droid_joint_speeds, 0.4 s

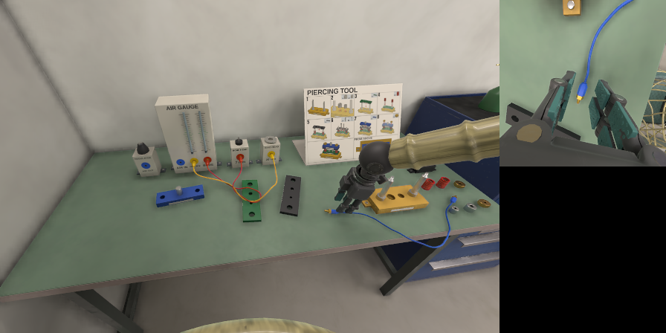R joints 158 54 2 132 -87 -45 -23, 554 -397 64, 18 0 -98, -95 26 -17, 34. Torso joints 665. Base. Camera 134 -13 622, 76 -10 -64, -14 -99 0

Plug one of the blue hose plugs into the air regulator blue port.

[-0.05, 0.00, 0.02, -0.04, 0.09, -0.01, -0.07, 0.70, 0.000, 0.000, 0.000, 0.000]
